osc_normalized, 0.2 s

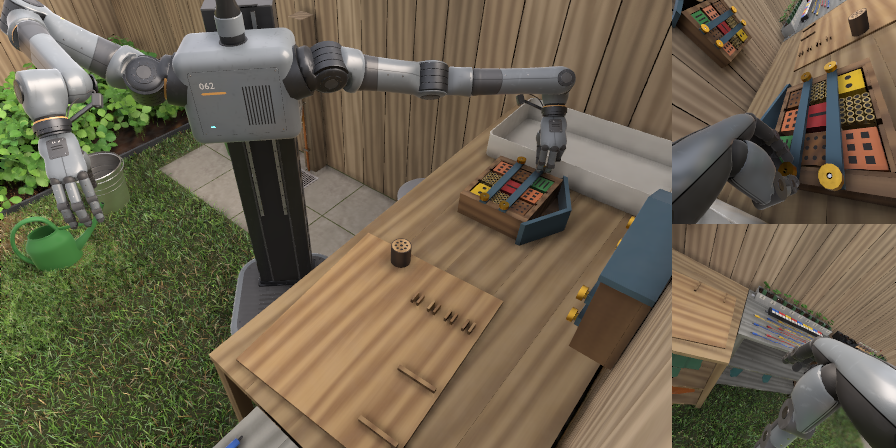R 450 -260 354, 0 1 -100, 94 34 1, 96, tips 17 -13 122, 29 106 123, 6 107 125, -18 107 121. L 95 816 99, 1 0 -100, -99 14 -1, 16, tips 18 -29 123, 25 -61 124, 6 -62 124, -14 -43 56. Base. Camera 1196 233 946, -73 -1 -68, 3 100 -5

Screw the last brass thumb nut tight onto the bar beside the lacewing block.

[0.000, 0.000, 0.000, 0.000, 0.000, 0.000, -1.00, 0.000, 0.000, 0.000, 0.000, 0.000, 0.000, 0.000, 0.000, 0.000, 0.000, 0.000, 0.000, -0.007, 0.008, -0.003, 0.014, -0.004, -0.002, 0.98, -0.006, -0.002, 0.001, 0.000, 0.000, 0.000, 0.000, 0.000, 0.000, 0.000, 0.000, 0.000, 0.000, 0.000, 0.000]
